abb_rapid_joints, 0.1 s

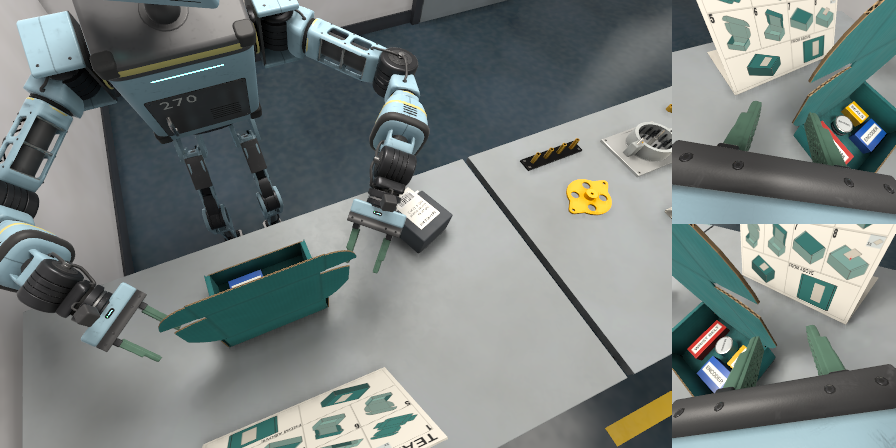R joints 92 41 -56 79 -95 50 -19, 707 -199 193, 58 59 -56, 71 -70 0, 52. L joints 104 47 -77 81 -83 38 -18, 704 212 200, 61 -58 -54, -70 -72 -1, 52. Torso joints 422. Base. Camera 974 38 906, -46 19 -87, 38 92 0
T_ROB_R: MoveAbsJ [92.4,40.9,-56.5,79.1,-94.6,50.0,-19.1], vmax, fine, tool0;
T_ROB_R: g_MoveTo 51.7;
T_ROB_L: MoveAbsJ [104.4,47.0,-76.9,81.0,-83.1,38.4,-18.4], vmax, fine, tool0;
T_ROB_L: g_MoveTo 52.4;
Set_torso [421.6];
Set_base [0.0,0.0,0.0];

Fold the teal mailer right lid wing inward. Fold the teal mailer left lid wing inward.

T_ROB_R: MoveAbsJ [93.0,39.4,-57.1,78.8,-95.9,49.9,-17.6], vmax, fine, tool0;
T_ROB_L: MoveAbsJ [104.5,45.3,-77.3,80.8,-84.4,38.0,-17.1], vmax, fine, tool0;
